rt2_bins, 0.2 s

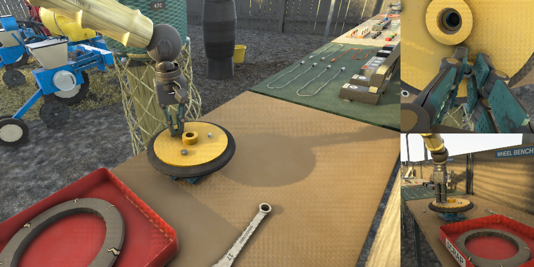R 644 -125 112, 0 0 -100, -21 -98 0, 12. Base. Camera 1199 -282 462, -77 32 -55, 43 90 -7

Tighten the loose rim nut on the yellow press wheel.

0 128 128 128 128 128 50 254 128 128 128
